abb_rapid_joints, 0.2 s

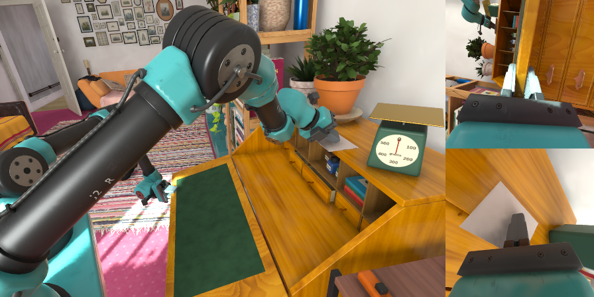R joints -11 52 88 -107 41 -125, 859 -137 993, 74 -30 -59, 28 -66 69, 0. L joints 46 71 91 74 88 -90, 481 351 672, 52 -83 18, 20 -8 -98, 17. Camera 220 -561 1307, 45 78 -43, 85 -53 -7
T_ROB_R: MoveAbsJ [-10.9,51.8,87.8,-107.1,40.5,-124.6], vmax, fine, tool0;
T_ROB_R: g_MoveTo 0.0;
T_ROB_L: MoveAbsJ [46.2,70.8,91.1,74.2,87.9,-90.1], vmax, fine, tool0;
T_ROB_L: g_MoveTo 17.0;

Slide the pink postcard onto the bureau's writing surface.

T_ROB_R: MoveAbsJ [-11.3,51.4,87.7,-105.4,40.7,-126.2], vmax, fine, tool0;
T_ROB_R: g_MoveTo 15.0;
T_ROB_L: MoveAbsJ [46.4,70.9,91.0,73.8,87.8,-89.6], vmax, fine, tool0;
T_ROB_L: g_MoveTo 13.1;
